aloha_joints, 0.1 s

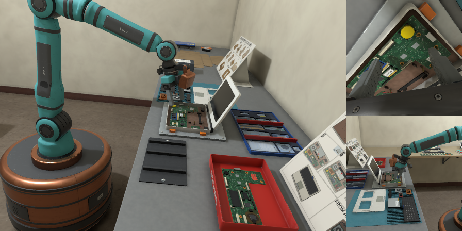R joints -63 -1 110 -4 54 30, 363 556 50, 18 23 -96, -58 81 8, 75. Camera 1367 155 478, -84 33 -43, 32 94 9
[-1.093, -0.019, 1.924, -0.070, 0.946, 0.518, 0.68]

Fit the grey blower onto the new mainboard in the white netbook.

[-1.151, -0.001, 1.898, -0.097, 1.021, 0.789, 0.68]
